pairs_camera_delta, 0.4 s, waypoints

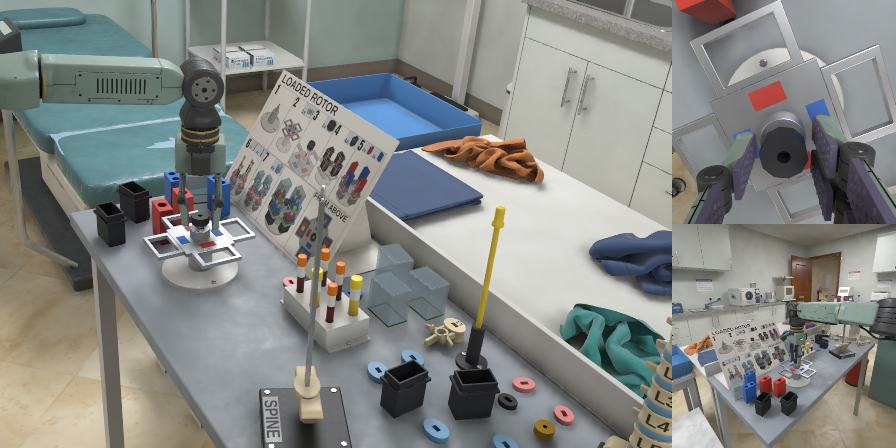R -241 -16 1390, -8 87 48, 98 -1 19, 39. Base. Camera 788, 8 -87 -48

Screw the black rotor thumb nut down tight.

position x=+0 y=-1 z=-1 rotation rx=+4.3 ry=-45.3 rz=-24.7
